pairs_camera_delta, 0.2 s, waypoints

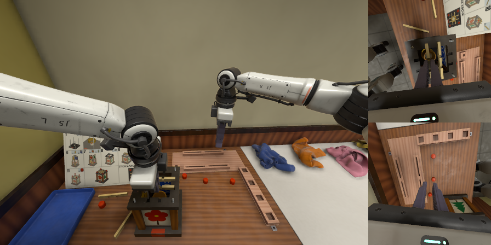R 144 83 553, 0 87 50, -20 49 -85, 18. L -91 201 418, -3 75 66, -1 -66 75, 7. Base. Camera 1375, 0 -87 -50

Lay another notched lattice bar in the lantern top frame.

R: position x=+0 y=+0 z=+0 | L: position x=+2 y=+1 z=+1 rotation rx=+0.0 ry=+0.1 rz=-0.2 grip=-3 | base forward=+0 left=+0 turn_left=+0.0
